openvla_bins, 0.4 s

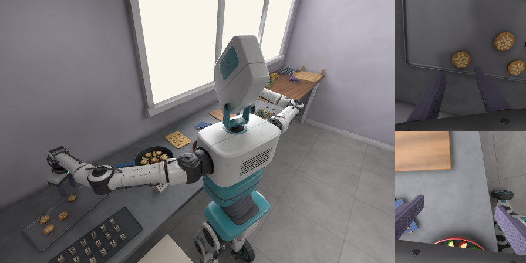R 338 -84 1317, -1 82 57, 44 52 -74, 128. L -667 300 929, -26 77 58, -17 56 -81, 52. Base. Camera 1718, 0 -82 -57

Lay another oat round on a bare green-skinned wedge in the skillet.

128 128 128 128 128 128 255 123 132 127 128 128 128 104 128 128 128
